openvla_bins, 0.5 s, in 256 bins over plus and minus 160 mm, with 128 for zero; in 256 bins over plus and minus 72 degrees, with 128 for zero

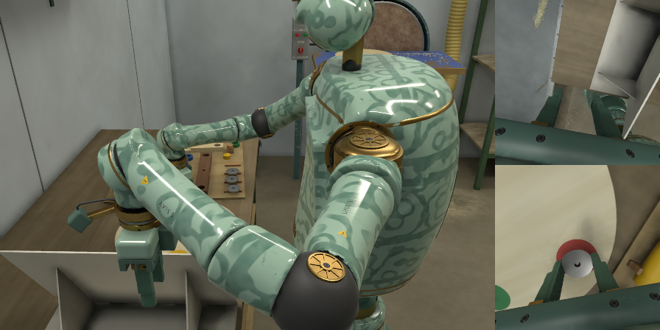R -209 111 1396, 2 89 45, -60 -35 72, 42. L -144 184 694, 3 90 44, 5 -44 89, 44. Base. Camera 769, -2 -89 -45

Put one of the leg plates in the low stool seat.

129 133 131 128 128 128 73 128 128 128 128 128 128 102 128 128 128
